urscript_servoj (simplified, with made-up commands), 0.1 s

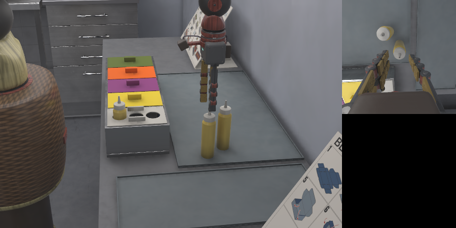R joints 10 20 30 84 0 45 -12, 631 -101 190, 1 0 -100, 4 -100 0, 48. Torso joints 355. Base. Camera 424 -1225 749, 8 88 -47, 100 -8 1
servoj([0.1707, 0.3540, 0.5210, 1.4631, 0.0049, 0.7930, -0.2107])
rq_move(162)
set_torso([0.355])
set_base([0.000, 0.000, 0.0000])

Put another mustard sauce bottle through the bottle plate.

servoj([0.1731, 0.3877, 0.5463, 1.4588, 0.0047, 0.7350, -0.2134])
